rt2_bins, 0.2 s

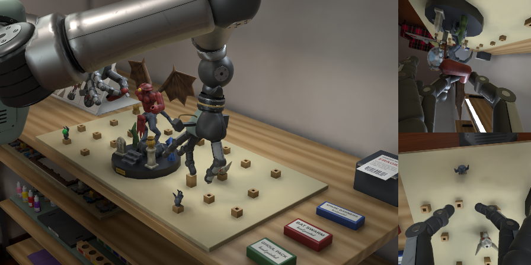R 460 -235 87, -18 0 -98, 0 100 0, 34, tips 0 -26 144, 23 102 129, 0 25 147, -23 102 129. L 512 157 171, 13 -91 -39, 97 20 -15, 10, tips 0 14 144, 23 -80 145, 0 -13 146, -23 -80 144. Base. Camera -264 -1044 638, 61 69 -39, 75 -66 0

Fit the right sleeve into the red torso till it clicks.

0 128 128 128 128 128 128 186 128 128 128 128 128 128 128 128 128 128 128 128 103 127 150 105 134 140 255 128 128 128 128 128 128 128 128 128 128 128 128 128 128 128
